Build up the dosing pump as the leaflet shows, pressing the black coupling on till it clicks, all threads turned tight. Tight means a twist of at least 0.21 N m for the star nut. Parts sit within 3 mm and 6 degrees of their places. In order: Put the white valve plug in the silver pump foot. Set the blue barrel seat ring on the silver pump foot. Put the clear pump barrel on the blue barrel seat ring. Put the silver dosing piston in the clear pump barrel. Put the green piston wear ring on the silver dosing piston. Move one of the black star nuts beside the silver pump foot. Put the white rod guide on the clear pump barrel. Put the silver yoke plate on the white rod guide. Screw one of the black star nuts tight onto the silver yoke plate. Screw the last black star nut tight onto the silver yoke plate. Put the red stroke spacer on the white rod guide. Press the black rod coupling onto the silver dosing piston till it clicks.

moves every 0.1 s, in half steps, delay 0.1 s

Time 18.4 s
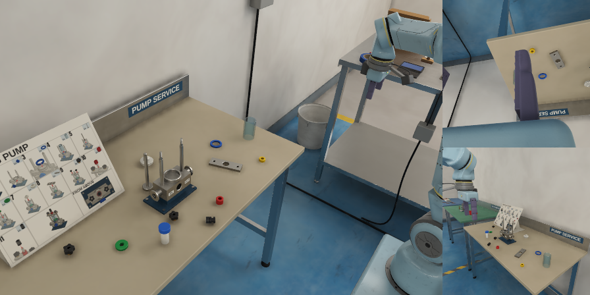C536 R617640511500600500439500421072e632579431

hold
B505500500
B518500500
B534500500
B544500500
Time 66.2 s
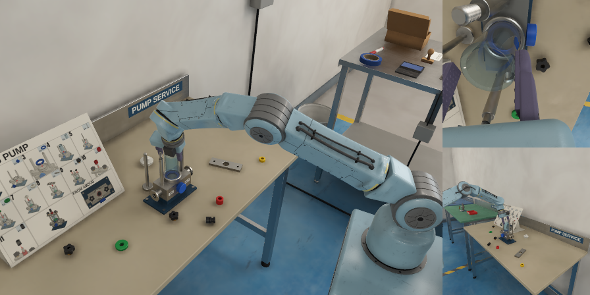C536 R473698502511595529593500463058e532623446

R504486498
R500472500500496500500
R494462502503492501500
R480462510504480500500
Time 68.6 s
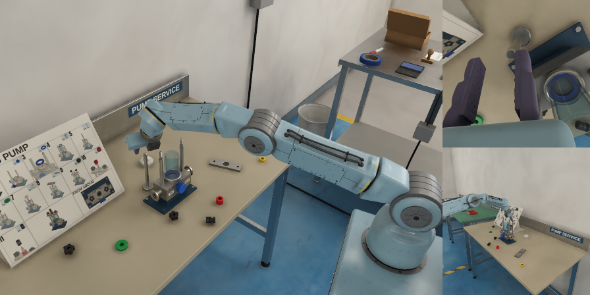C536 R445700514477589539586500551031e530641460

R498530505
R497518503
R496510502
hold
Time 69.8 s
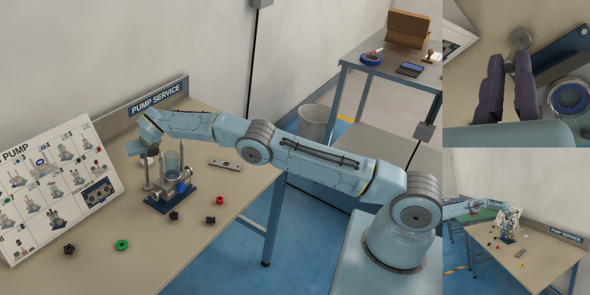C536 R445706515478589539586500550010e530650461

hold
R500494500
R502484499
R504460498
R506440498498502501500
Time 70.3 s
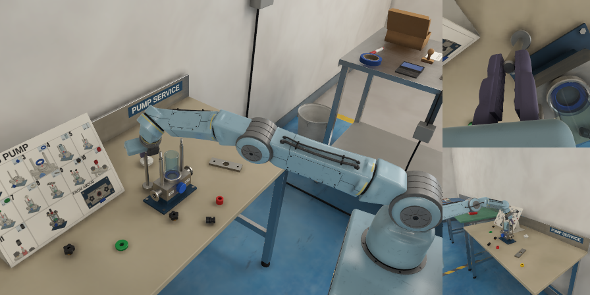C536 R445704515478589539586499550010e530649461

R508418499498504501500
R513410499500506500500
R516402498502508499500
R516400498500508500500
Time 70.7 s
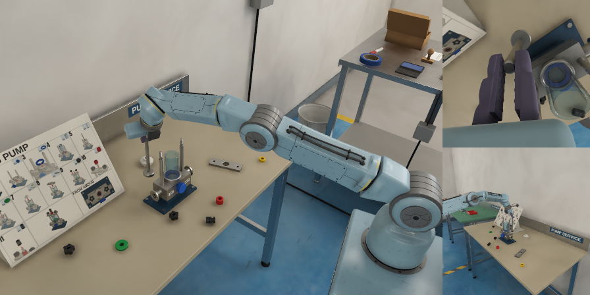C536 R447686514479589539588500547010e531638460

R516398498500508500500
R519398499500510500500
R522408495500508500500
R527416493500508500500
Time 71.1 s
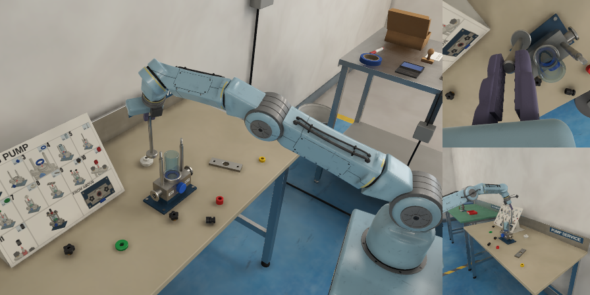C536 R451665513482590541591500541010e534629459

R533444486
R537468478e529410456
R540484475500502500500e531418455
R543494474
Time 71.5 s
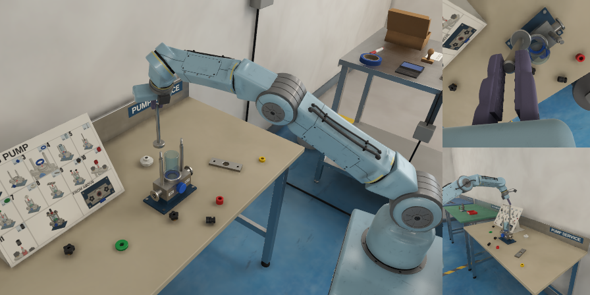C536 R459655510483589541592500539010e539613453

R548504474
R537506479
R521504487
R508504494500500500500
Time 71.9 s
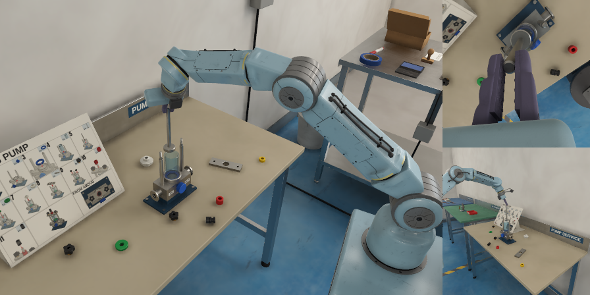C536 R467655506483589541592500538010e546599446

hold
hold
hold
R502504499
R502510499501500502500
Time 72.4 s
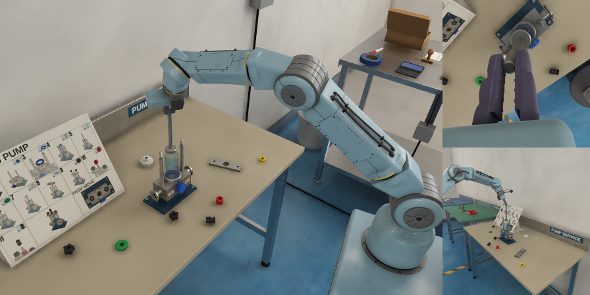C536 R468656505483589541592500538010e546598445

R502514499
R504516498
R504516498502500499500
R502512499
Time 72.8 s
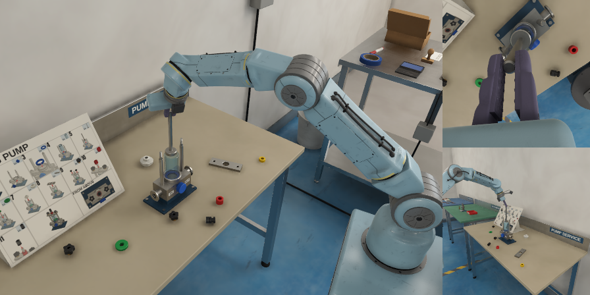C536 R468658505482589542592500538010e547598445

R500510500
R500506500
R500502500
hold
